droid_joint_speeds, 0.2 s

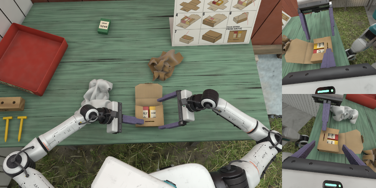R joints 23 57 -26 125 -94 70 -31, 394 -138 70, 17 64 -75, 97 -25 1, 119. L joints 77 39 -94 104 -61 45 -60, 385 -36 59, -18 -75 -63, -97 25 -1, 0. Torso joints 294. Base. Camera 121 32 1144, 34 -9 -94, -27 -96 0

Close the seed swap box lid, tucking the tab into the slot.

[-0.13, 0.00, -0.03, -0.04, -0.07, -0.11, -0.11, 0.07, 0.00, 0.00, 0.00, 0.00, 0.00, 0.00, 0.00, 1.00, 0.000, 0.000, 0.000, 0.00]
